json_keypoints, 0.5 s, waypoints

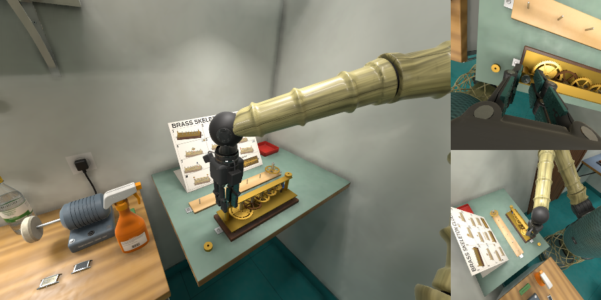R 530 -136 966, 0 0 -100, 29 -96 0, 24. Base. Camera 139 -25 1350, 86 -24 -46, -27 -96 0
{"arm": {"points": [530.0, -136.1, 1085.8, 523.5, -115.2, 965.7, 536.6, -157.7, 965.8]}, "base": [0.0, 0.0, 0.000]}

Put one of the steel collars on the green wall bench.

{"arm": {"points": [529.4, -135.6, 1084.3, 525.4, -121.8, 964.3, 533.8, -150.0, 964.3]}, "base": [0.1, 0.0, 0.000]}
